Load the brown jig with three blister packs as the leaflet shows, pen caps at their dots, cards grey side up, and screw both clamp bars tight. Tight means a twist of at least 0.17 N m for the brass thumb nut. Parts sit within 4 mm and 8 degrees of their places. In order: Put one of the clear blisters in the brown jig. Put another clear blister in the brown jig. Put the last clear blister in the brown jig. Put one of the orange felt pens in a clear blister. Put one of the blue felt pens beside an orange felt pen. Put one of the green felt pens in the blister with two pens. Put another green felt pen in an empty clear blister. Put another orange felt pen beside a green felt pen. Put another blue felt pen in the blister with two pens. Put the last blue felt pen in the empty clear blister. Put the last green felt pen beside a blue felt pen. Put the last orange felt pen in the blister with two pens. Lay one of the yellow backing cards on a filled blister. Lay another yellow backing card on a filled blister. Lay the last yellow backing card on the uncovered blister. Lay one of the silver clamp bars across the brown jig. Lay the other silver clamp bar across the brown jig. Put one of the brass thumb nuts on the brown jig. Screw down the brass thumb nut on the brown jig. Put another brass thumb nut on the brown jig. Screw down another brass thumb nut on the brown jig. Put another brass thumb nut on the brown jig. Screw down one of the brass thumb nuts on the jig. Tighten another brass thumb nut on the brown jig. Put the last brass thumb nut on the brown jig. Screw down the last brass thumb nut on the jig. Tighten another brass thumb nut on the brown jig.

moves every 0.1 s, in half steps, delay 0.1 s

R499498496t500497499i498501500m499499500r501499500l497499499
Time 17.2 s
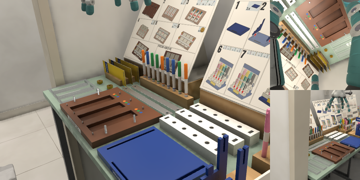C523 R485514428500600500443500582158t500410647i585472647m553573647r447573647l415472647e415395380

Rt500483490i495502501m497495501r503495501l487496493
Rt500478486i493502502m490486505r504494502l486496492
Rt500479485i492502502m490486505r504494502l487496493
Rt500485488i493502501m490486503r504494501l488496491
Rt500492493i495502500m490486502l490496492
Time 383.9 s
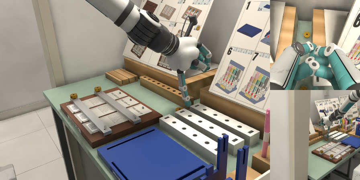C523 R547566436572560534492556417082t500493646i495502634m488482591r431595629l514507616e421467409

R491512508
R491512508
R493514506
R496518503
R498520500
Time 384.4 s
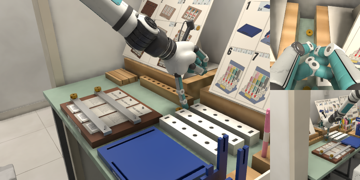C523 R546570437572560534492556417082t500493646i495502634m488482591r431595629l514507616e422467410

R498520500
R496512499504500501500
R494502501507500505500
R489498504r500499501
R487496507r500498501
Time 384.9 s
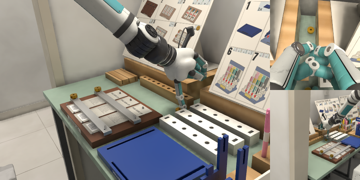C523 R545574438571561536492558419081t500493646i495502634m488482591r432595630l514507616e424469410

R486496509502500500500
R486498509504500501500r500499500
R489498504509500504500r499501499
R490498500512500508500
R492498500512500508500r499502499
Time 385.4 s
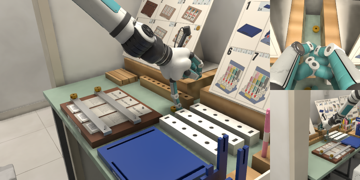C523 R542574440570561538491560420080t500493646i495502634m488482591r432593631l514507616e422468410

R492498500514500507500
R492498500514500507500
R492498500514500509500r501499500
R490500500514500509500r500500499
R490498500512500508500r500499500
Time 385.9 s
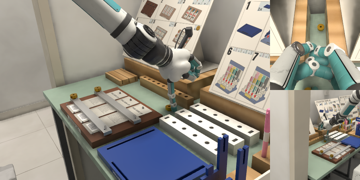C523 R540574440565561546485569429082t500493646i495502634m488482591r431595630l514507616e423468408

R494492499505500503500
R500482498498500498500r500501500
R504474499493500495500
R506466501491500494500
R509464502491500494500
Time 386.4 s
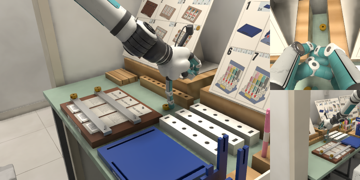C523 R540571440564561547484571431082t500493646i495502634m488482591r431595629l514507616e422467408

R507466503491500494500r500499500
R504478501
R500490498498500498500
hold
hold
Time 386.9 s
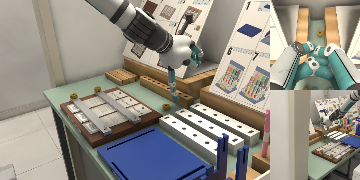C523 R541565441566561543487567426081t500493646i495502634m488482591r431594630l514507616e419465409

R524498516498500500500
R549498531496500503500
R561502538493500506500
R561500537491500506500
R544496528498500500500
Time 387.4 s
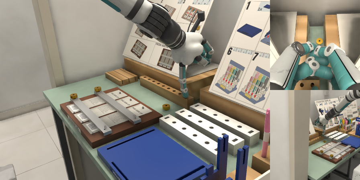C523 R552565447564565541485563424081t500493646i495502634m488482591r431594630l514507616e424470412

R524492518505500495500
R509488506510500488500
R503484504512500481500
R500486500512502479500
R504488501512502481500
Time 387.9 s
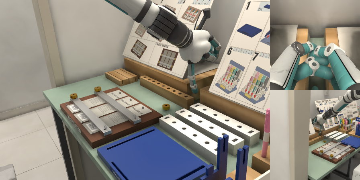C523 R557563450570556545491569428081t500493646i495502634m488482591r431594630l514507616e428474413

R509490504511500483500
R516494509506500491500
R521496512
R524498516502500500500
R524500516
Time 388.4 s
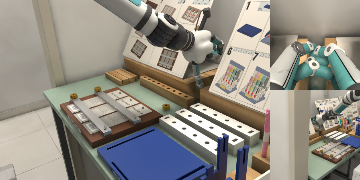C523 R562562453575547547497573432081t500493646i495502634m488482591r431594630l514507616e430476413

R521500514502500498500
R519496512503500495500
R518496510505500495500
R519496512505500495500
R519496512505502495500
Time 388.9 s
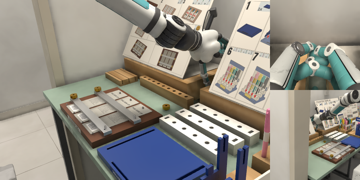C523 R568561456576543549499575434081t500493646i495502634m488482591r431594630l514507616e433481415

R519496512503502493500
R519496512505500493500
R517496511507500493500
R512496508508500488500
R509492506509500486500
